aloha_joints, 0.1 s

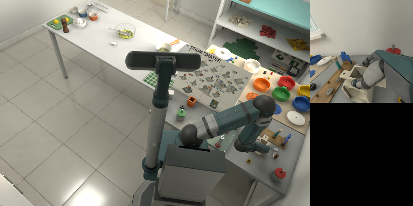R joints 73 51 129 -63 67, 255 -496 938, 71 -41 -57, -50 -87 0, 30, tips 16 16 125, 16 78 125, 6 44 65. Torso joints 734. Base. Camera -526 179 2150, 63 1 -78, 11 -99 7
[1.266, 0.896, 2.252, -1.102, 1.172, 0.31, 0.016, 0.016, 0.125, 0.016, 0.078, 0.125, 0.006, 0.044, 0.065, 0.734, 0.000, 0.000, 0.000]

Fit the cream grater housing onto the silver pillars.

[1.266, 0.861, 2.248, -1.009, 1.109, 0.16, 0.016, 0.027, 0.123, 0.016, 0.067, 0.124, 0.006, 0.044, 0.064, 0.734, 0.000, 0.000, 0.001]
